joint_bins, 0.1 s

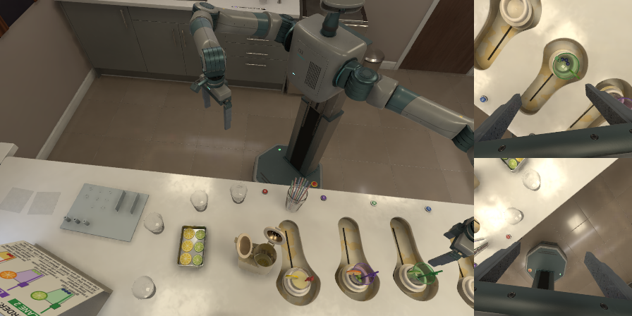R joints 111 12 -90 79 -70 98 -112, 622 1 395, 0 0 -100, 0 -100 0, 128. L joints 89 109 -86 78 90 -92 -112, 239 861 201, 0 1 -100, 99 15 0, 128. Torso joints 849. Base. Camera 1007 631 1202, -34 -44 -83, -80 60 1

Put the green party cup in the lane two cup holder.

128 128 128 128 128 128 128 255 128 128 128 128 128 128 128 254 128 128 128 128
